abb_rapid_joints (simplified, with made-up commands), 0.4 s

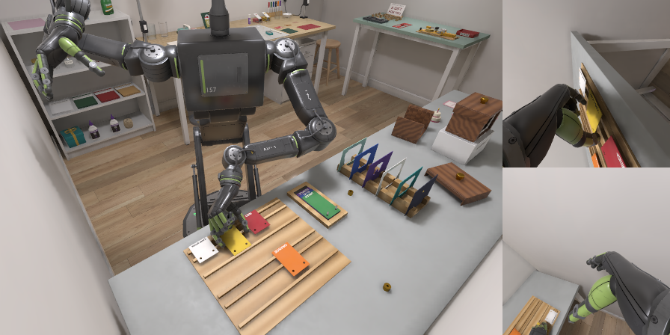R joints 66 111 -20 133 93 -73 109, 351 -367 408, 61 47 -64, 56 -83 -7, 96, tips 15 -12 123, 21 106 124, 4 106 125, -13 107 122, -28 104 102. L joints 59 14 -85 95 3 -67 12, 548 -37 20, 68 36 -64, -46 89 1, 44, tips 15 -6 124, 15 -86 125, 6 -44 74, -10 -41 65, -22 -39 59. Torso joints 376. Base. Camera 1058 -84 683, -76 14 -63, 18 98 1
T_ROB_R: MoveAbsJ [65.7,111.4,-20.3,132.8,93.4,-72.7,108.9], v10, fine, tool0;
T_ROB_R: g_MoveTo 96.0;
T_ROB_R: Set_thumb [15.0,-12.0,123.1];
T_ROB_R: Set_index [21.1,105.6,124.2];
T_ROB_R: Set_middle [3.9,106.3,125.3];
T_ROB_R: Set_ring [-12.5,106.7,121.6];
T_ROB_R: Set_little [-28.2,104.4,102.2];
T_ROB_L: MoveAbsJ [58.6,14.1,-85.2,95.5,2.8,-67.2,12.3], v10, fine, tool0;
T_ROB_L: g_MoveTo 43.6;
T_ROB_L: Set_thumb [15.0,-6.1,124.5];
T_ROB_L: Set_index [14.7,-85.9,125.4];
T_ROB_L: Set_middle [6.1,-43.5,74.1];
T_ROB_L: Set_ring [-9.9,-40.7,65.5];
T_ROB_L: Set_little [-21.5,-39.2,59.3];
Set_torso [376.1];
Set_base [0.0,0.0,0.0];

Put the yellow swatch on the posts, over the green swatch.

T_ROB_L: MoveAbsJ [58.0,13.9,-85.5,94.5,1.9,-66.3,12.7], v20, fine, tool0;
T_ROB_L: g_MoveTo 34.6;
T_ROB_L: Set_thumb [14.7,-12.0,124.5];
T_ROB_L: Set_index [14.7,-78.5,125.4];
T_ROB_L: Set_middle [6.1,-43.6,73.8];
T_ROB_L: Set_ring [-9.9,-40.7,64.8];
T_ROB_L: Set_little [-21.2,-39.2,59.0];
Set_base [0.0,0.1,0.0];
